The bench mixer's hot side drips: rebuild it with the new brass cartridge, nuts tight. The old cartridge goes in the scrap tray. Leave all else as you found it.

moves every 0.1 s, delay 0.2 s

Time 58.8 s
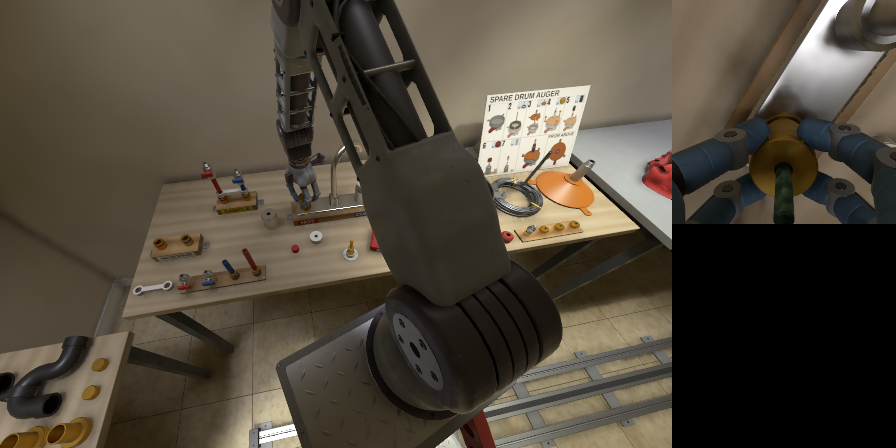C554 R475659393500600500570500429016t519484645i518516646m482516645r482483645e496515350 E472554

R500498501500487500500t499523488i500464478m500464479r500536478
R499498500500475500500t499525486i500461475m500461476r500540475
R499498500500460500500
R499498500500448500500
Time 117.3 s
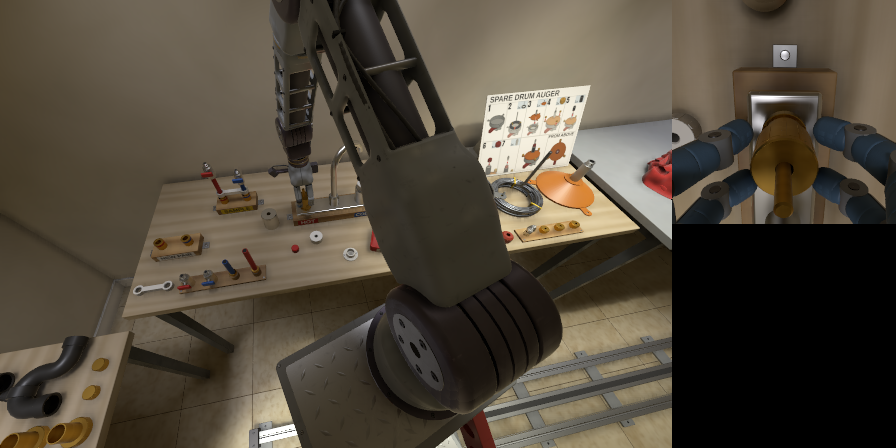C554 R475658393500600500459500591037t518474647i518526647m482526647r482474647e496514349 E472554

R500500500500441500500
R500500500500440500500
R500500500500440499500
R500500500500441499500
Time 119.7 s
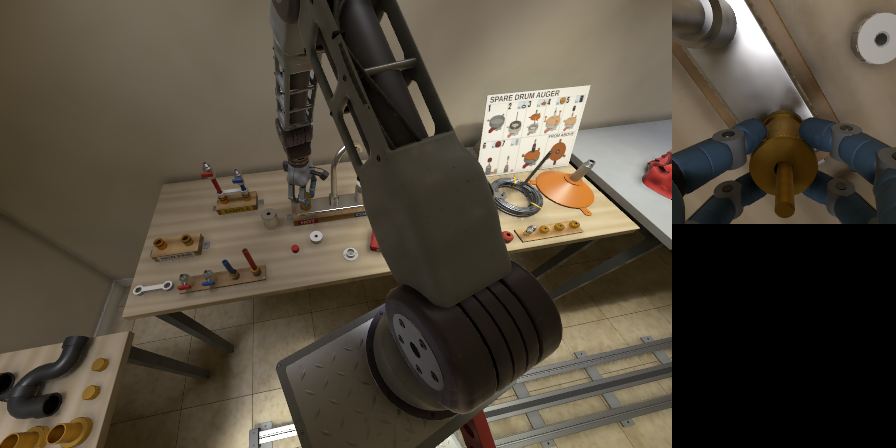C554 R475658393500600500464500407019t519482646i518517646m482517646r482483646e496514349 E472554

R500499500500552500500
R500499500500558500500
R500499500500559500500t500511495i500483493m500484493r500516493
R500499500500559500500t500513494i500481492m500481492r500518492
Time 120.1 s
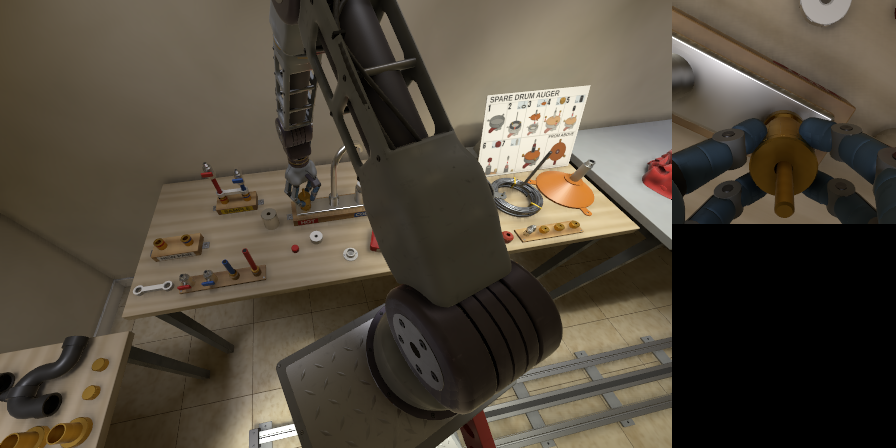C554 R475658393500600500416500445019t519483646i518517646m482517646r482483646e496514349 E472554

R500499500500560500500t499515494i500478491m500479491r500521491
R500499500500560500500t499515494i500477490m500478490r500522490
R500499500500559500500
R500499500500559500500
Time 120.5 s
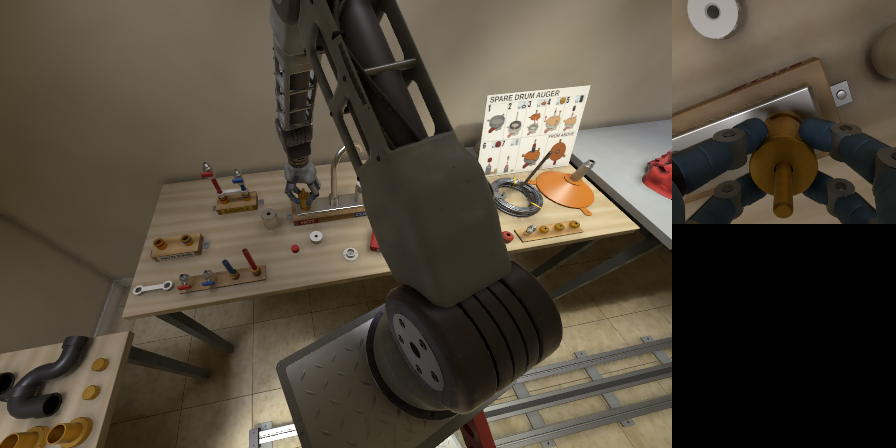C554 R475659393500600500404500528018t519483646i518517646m482516645r482483646e496514349 E472554

R500499500500559500500
R500499500500559500500t499513494i500481491m500481491r500520491
R500499500500560500500t499515493i500478490m500478490r500522489
R500499500501560500500
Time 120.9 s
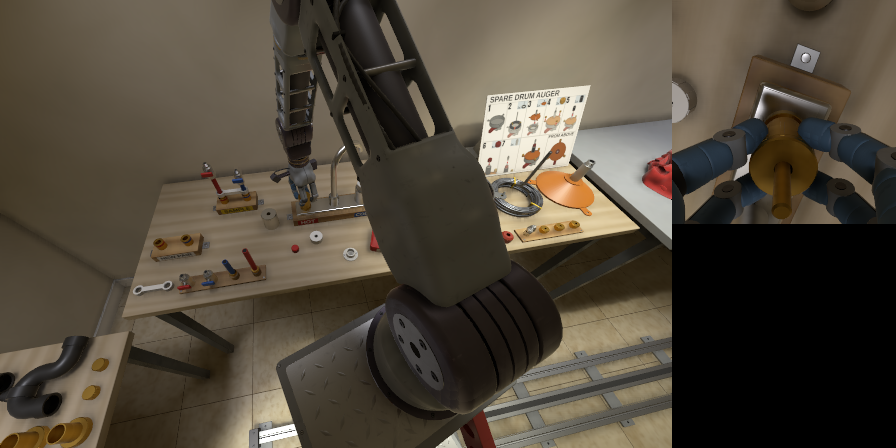C554 R475659393500600500458500591018t519483646i518517646m482516645r482483646e496514349 E472554

R500498500501559500500r501522490
R500498500500559500500
R500499500500559500500
R500499500500559500500t499513495i501480492m501481492r501519492
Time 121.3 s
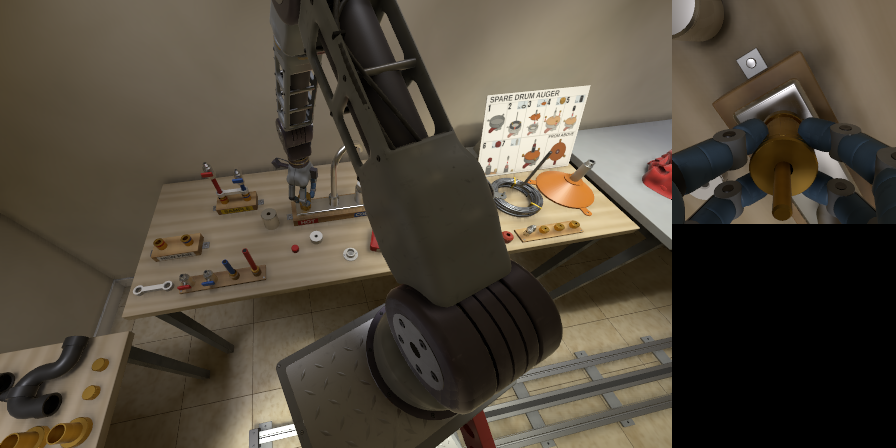C554 R475659393500600500542500591017t519483645i518517646m482516645r482483645e496514349 E472554

R500498500500559500500t499515494i501478490m501478490r501522490
R500498500500560500500t499512495i501482492m501482492r501518492
R500499500500560500500t499514494i501479491m501479491r501521491
R500499500500559500500t499512495i501482492m501482493r501518492
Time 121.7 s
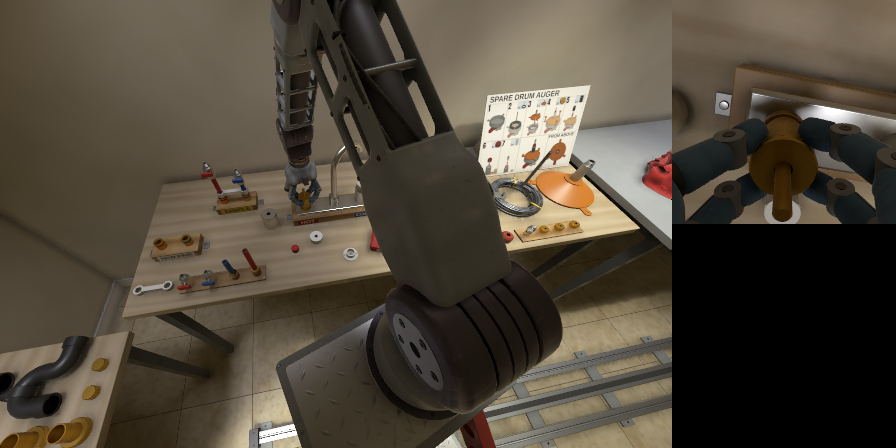C554 R475659393500600500596500528018t519483646i518517646m482516645r482483645e496514349 E472554

R500498500500557499500t499514494i501479491m501479491r501521491
R500498500500550499500t499515494i501478490r501522490
R500499500500539500500t499512495i501482492m501482492r501518492
R500499500500522500500t499509496i501485494m501486494r501515494
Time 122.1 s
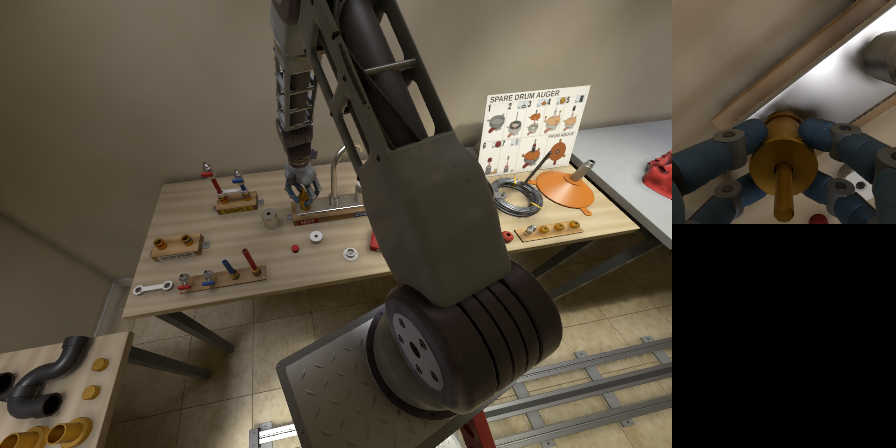C554 R475659393500600500585500447018t519483646i518517646m482516646r482483645e496514349 E472554

R500498500500508500500i501485494m501485494r501515494
Ri501485494m501485494r501515494
Rt499511496i501484494m501484494r501516494
Rt499513495i501482492m501482492r501519492
